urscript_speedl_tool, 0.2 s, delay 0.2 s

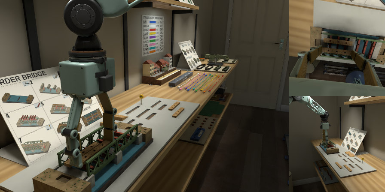R -138 321 577, 0 100 0, 45 0 89, 128. Camera 430, 0 29 96, 100 0 0

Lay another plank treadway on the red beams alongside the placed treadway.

speedl(in_tool([0.001, 0.003, 0.019, -0.02, -0.04, -0.04]), a=5)
rq_move(73)
